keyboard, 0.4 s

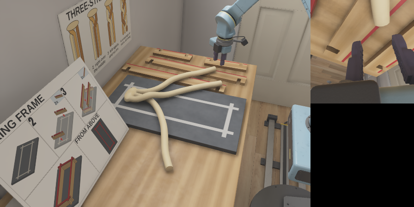R 290 611 1077, 1 100 0, -44 1 90, 38. Base. Camera 687, 0 62 79, 100 0 0

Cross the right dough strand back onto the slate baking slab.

> a44 f35 s3 e1
